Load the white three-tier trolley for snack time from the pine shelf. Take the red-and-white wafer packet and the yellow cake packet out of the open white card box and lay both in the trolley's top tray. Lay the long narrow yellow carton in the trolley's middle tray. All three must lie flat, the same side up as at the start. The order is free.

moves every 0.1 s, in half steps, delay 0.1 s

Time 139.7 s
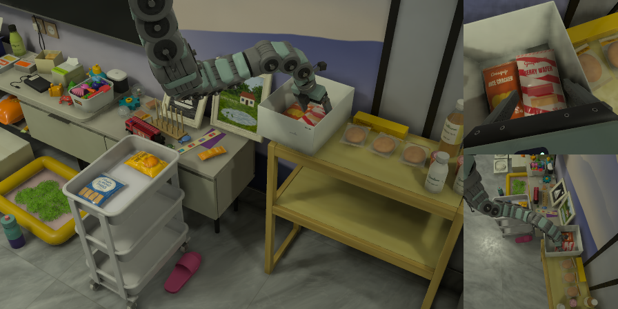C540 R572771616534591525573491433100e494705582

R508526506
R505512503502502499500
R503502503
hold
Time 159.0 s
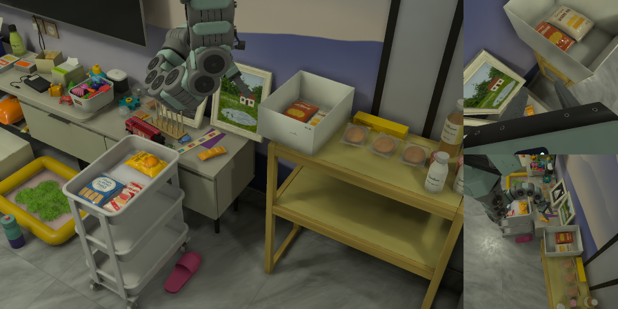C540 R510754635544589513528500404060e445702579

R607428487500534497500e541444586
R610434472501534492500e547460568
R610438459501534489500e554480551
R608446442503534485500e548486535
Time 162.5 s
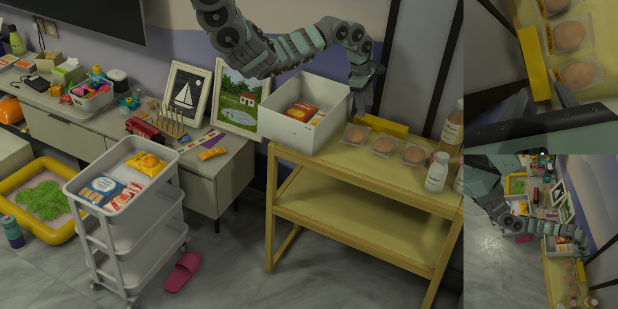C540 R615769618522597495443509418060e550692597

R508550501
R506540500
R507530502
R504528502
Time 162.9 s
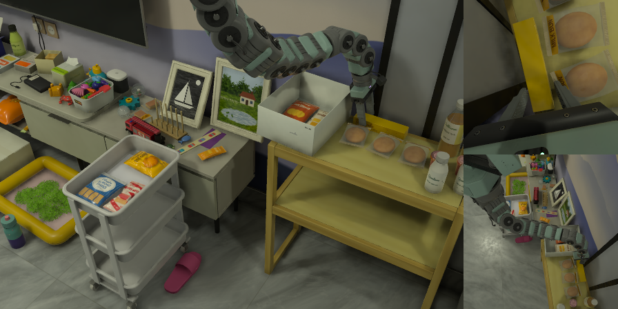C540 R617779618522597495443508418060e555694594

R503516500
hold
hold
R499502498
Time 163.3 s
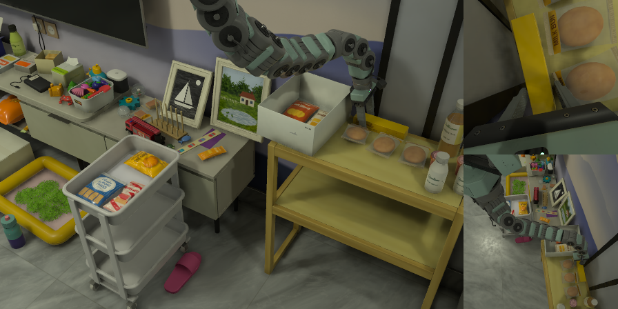C540 R618782619522597495444509418060e557695593

hold
hold
hold
R500502500
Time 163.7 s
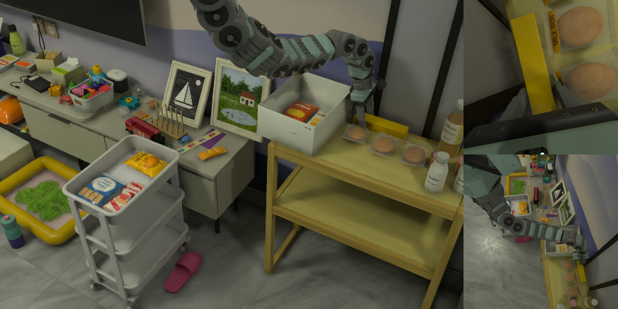C540 R618782619522597496444509418060e557695593

R500502500500500500497
hold
hold
hold
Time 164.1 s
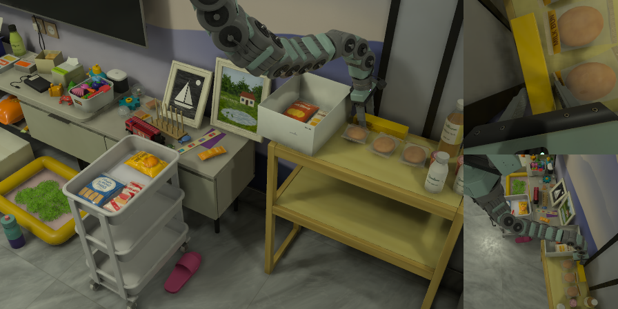C540 R618782619522597495444509418060e557695593

hold
R500500500500500500497
hold
R500500500500500500497
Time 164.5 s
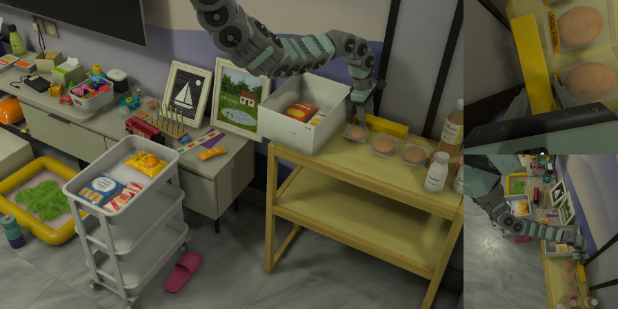C540 R618782619522597495444509418054e557695593

hold
R500500500500500500497
hold
R500502500500500500497
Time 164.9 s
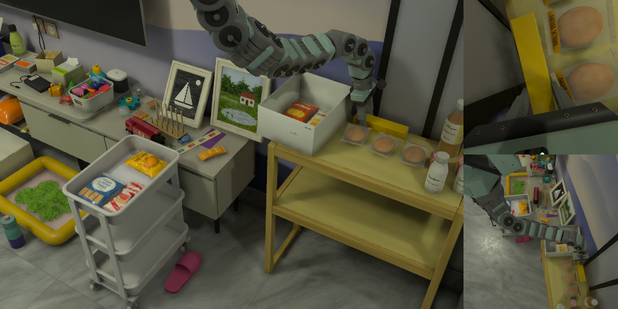C540 R618782619522597495444509418048e557695593

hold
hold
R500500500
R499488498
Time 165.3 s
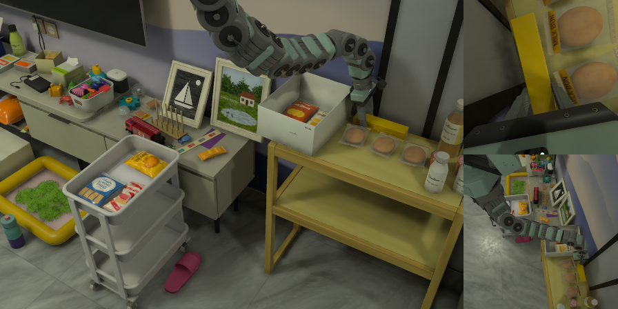C540 R618782619522597495444509418048e557695593

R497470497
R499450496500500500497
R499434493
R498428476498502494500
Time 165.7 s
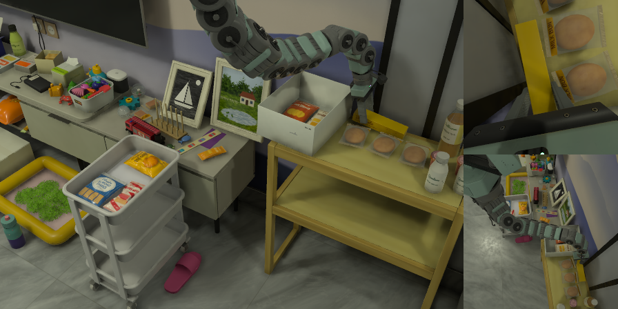C540 R617774617522598496444509418047e554694594

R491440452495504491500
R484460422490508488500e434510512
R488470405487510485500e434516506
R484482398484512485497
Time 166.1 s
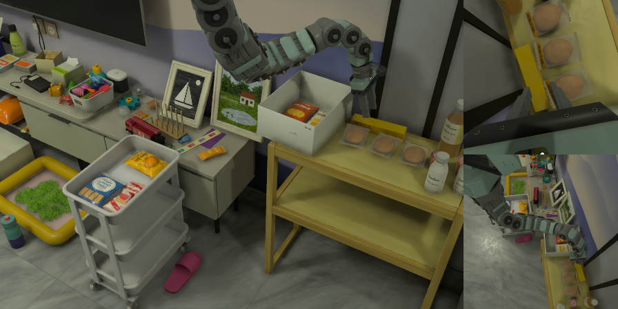C540 R615763608527596493442511419044e543694596

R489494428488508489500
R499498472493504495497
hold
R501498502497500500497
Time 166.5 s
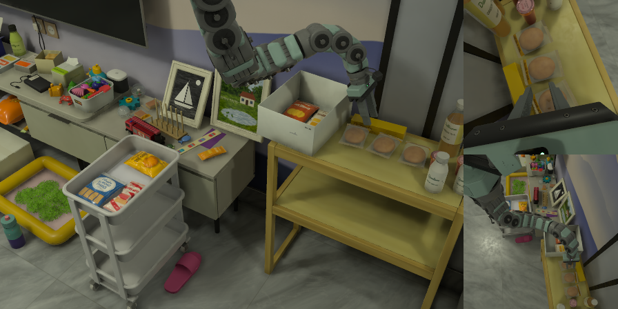C540 R613761594533593486438510422038e534698595

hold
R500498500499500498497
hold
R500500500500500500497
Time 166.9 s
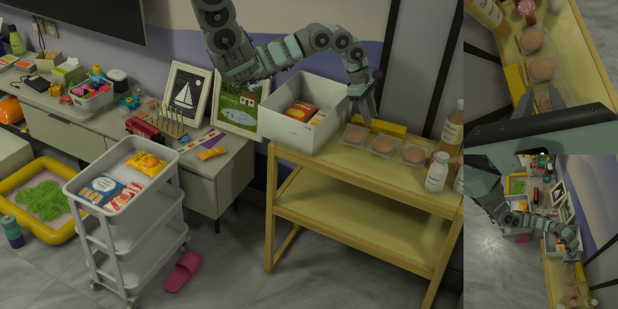C540 R613761594534593485438509422032e534698596

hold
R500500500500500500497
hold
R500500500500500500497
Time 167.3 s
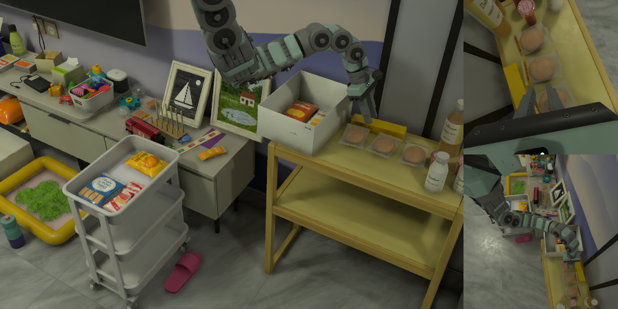C540 R613761594534593485438509422026e534698596

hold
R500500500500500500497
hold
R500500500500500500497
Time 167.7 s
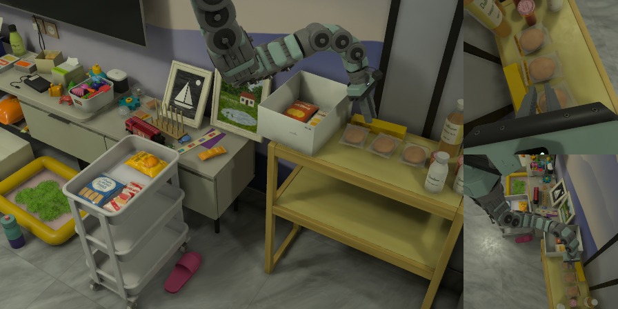C540 R613761594534593485438509422020e534698596

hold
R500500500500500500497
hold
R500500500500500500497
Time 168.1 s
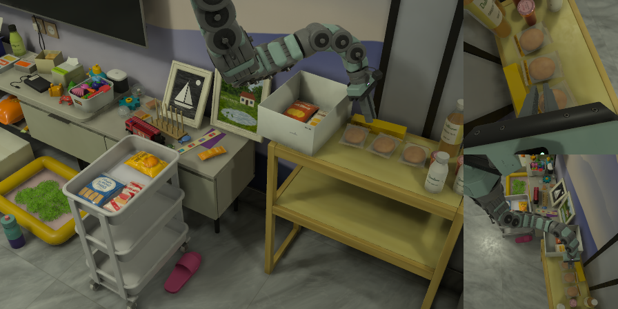C540 R613761594534593485438509422014e534698596

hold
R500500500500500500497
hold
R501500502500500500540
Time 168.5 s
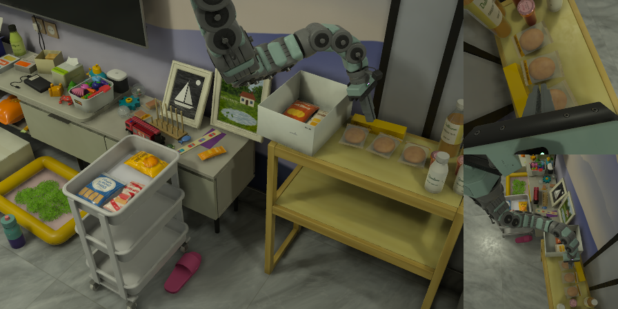C540 R613761594534593485438509422005e534698596

R510502518502494506540
R522504539505488512540
R538510560507482518540
R541522570508478522540
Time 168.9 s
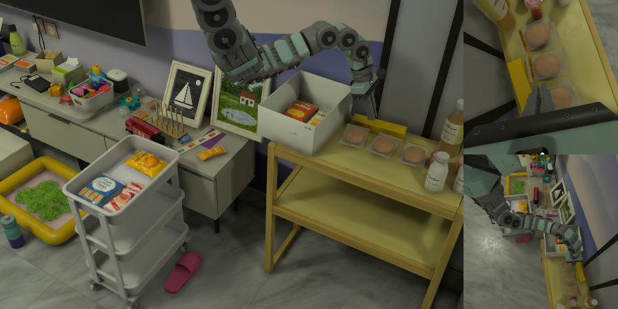C540 R616762599529595488442507419010e539696595

R535524557510480521540e599472468
R522520539507486515536
R510512521505492509500
hold
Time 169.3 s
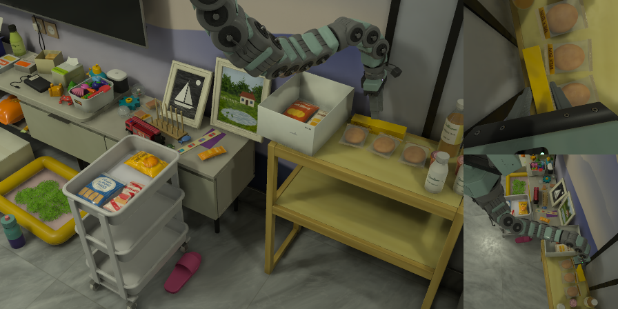C540 R623767610518598494452503413046e559690591

R498502501
hold
hold
hold
R502518499
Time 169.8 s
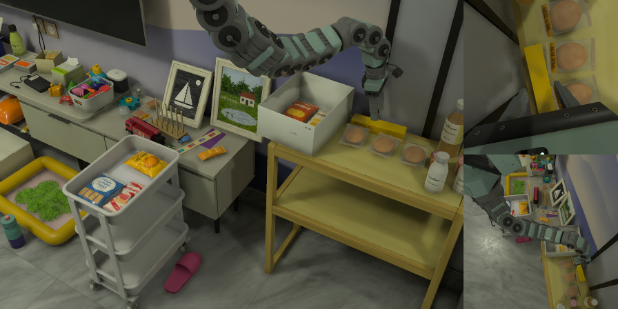C540 R623767610517598495452504412060e561689590

R506534498
R507544496
R509542498
R507536499
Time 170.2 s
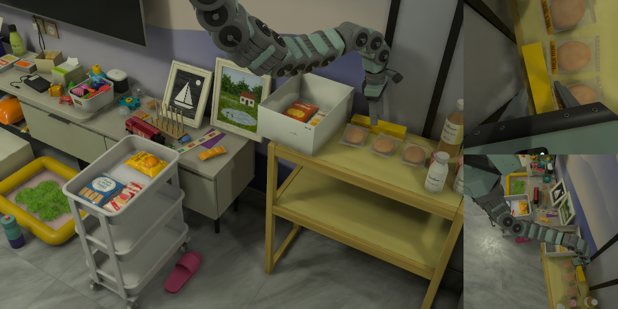C540 R624773610517598495452504412060e564690588

R506530498
R504528499
R504524499
R503512500
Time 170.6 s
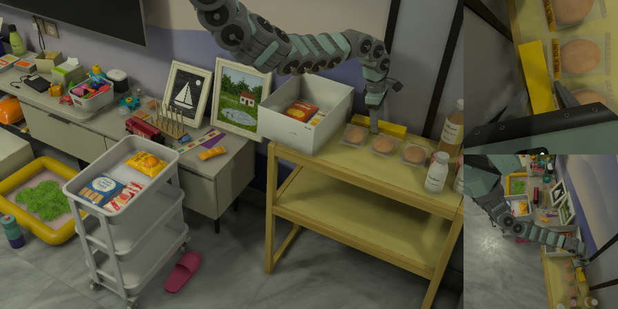C540 R625781609517598495452504412060e567691586

hold
hold
hold
hold
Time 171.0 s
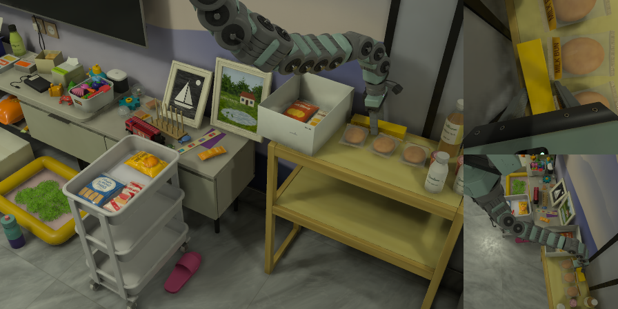C540 R625782609517598495452504412060e568691586

hold
R502500499
hold
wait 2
R500500500500502500495
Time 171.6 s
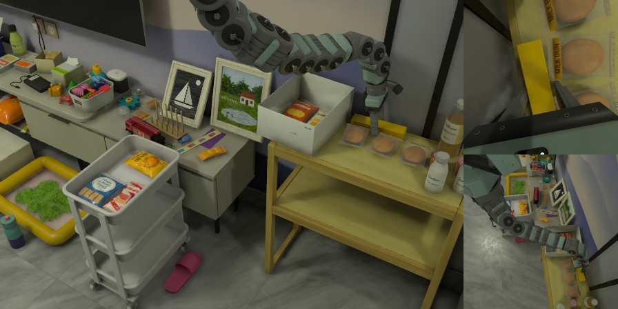C540 R625782609517598495452504412060e568691585

hold
R500500500500500500500
hold
hold
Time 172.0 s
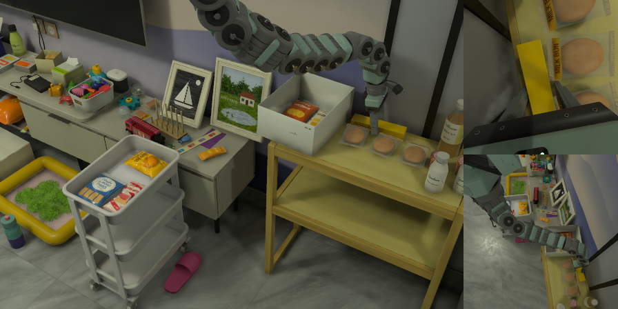C540 R625782609517598495452504412058e568691586

R500500500500500500495
hold
R500500500500500500495
hold
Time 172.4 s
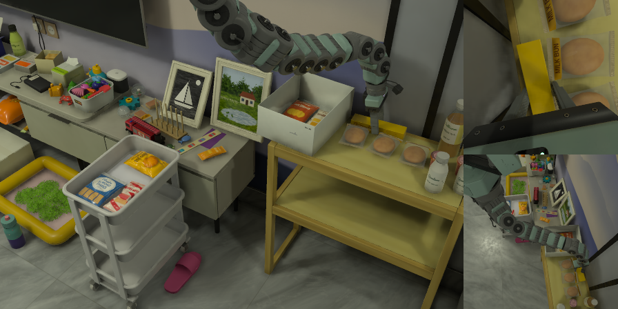C540 R625782609517598495452504412047e568691586

R500500500500500500495
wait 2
R500496500
R502482499
R502462499
